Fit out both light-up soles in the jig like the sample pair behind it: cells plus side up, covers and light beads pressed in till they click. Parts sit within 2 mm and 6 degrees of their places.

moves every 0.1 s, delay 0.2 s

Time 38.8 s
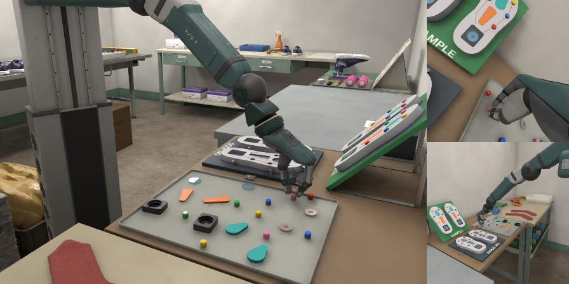C519 R543588423500600500581500442000t515536625i517556626m507543574e458487480

Rt500505500
Rt500505498i501494498
R500501500t500507498i501493498m500500497
Rt500505498i501495499
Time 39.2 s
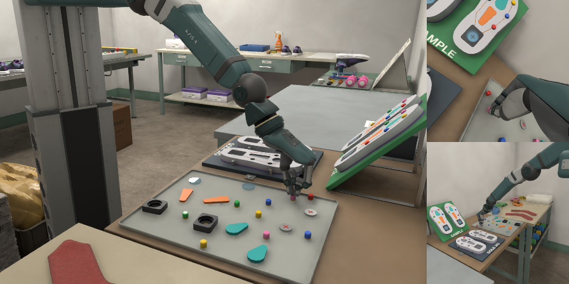C519 R543588423500600500581500442000t515540625i517552626m507543574e458487479

Rt500505499i500499500
Ri500498500
Rt500503499i500501500m500500501
Rt500495500i499507501m500500502
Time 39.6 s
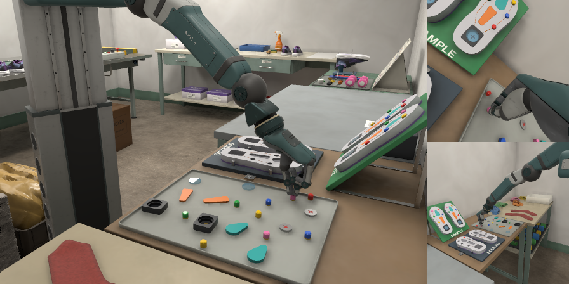C519 R543588423500600500581500442000t515540625i517551625m507543571e457488480

Rt500489500i498515501m500500503
Rt500489499i498516500
Ri499514498
Ri500507498
Rt500498500i500502500
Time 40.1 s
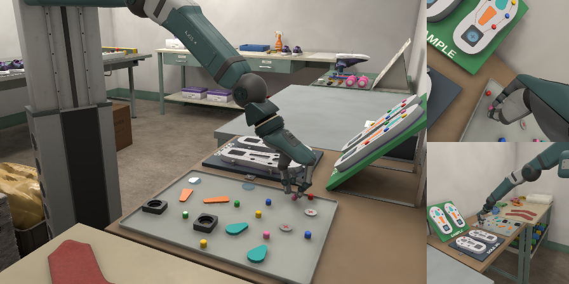C519 R543588423500600500581500442008t515530624i515563626m507543574e457488480

hold
hold
Ri500499500
R501496500
